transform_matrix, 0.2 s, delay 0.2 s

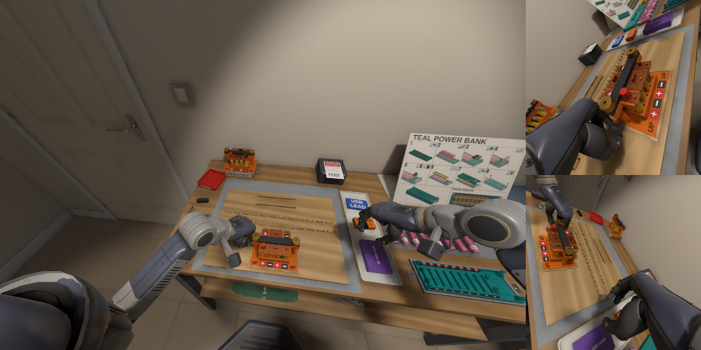R 392 -262 1006, 0 0 -100, 79 62 0, 31, tips 14 24 124, 24 70 126, 7 69 125, -10 40 66, -21 39 59. L 379 102 880, 1 0 -100, -77 64 -1, 1, tips 15 -34 124, 16 -56 125, 7 -44 68, -10 -40 60, -21 -39 55. Base. Camera 114 10 1463, 72 9 -69, 13 -99 0
right matrix: -0.619 0.785 0.001 0.392 0.785 0.619 0.004 -0.262 0.002 0.003 -1.000 1.006; gripper: 0.031; thumb: 0.014 0.024 0.124; index: 0.024 0.070 0.126; middle: 0.007 0.069 0.125; ring: -0.010 0.040 0.066; little: -0.021 0.039 0.059
left matrix: -0.639 -0.769 0.005 0.379 -0.769 0.639 -0.005 0.102 0.000 -0.007 -1.000 0.880; gripper: 0.001; thumb: 0.015 -0.034 0.124; index: 0.016 -0.056 0.125; middle: 0.007 -0.044 0.068; ring: -0.010 -0.040 0.060; little: -0.021 -0.039 0.055
base: 0.000 0.000 0.000

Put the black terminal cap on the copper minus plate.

right index: 0.024 0.070 0.125; middle: 0.006 0.069 0.125; little: -0.021 0.039 0.058
left matrix: -0.728 -0.685 0.004 0.378 -0.685 0.728 -0.005 0.082 0.001 -0.006 -1.000 0.957; gripper: 0.000; thumb: 0.016 -0.051 0.118; index: 0.019 -0.039 0.119; middle: 0.007 -0.044 0.064; ring: -0.010 -0.041 0.057; little: -0.021 -0.040 0.052
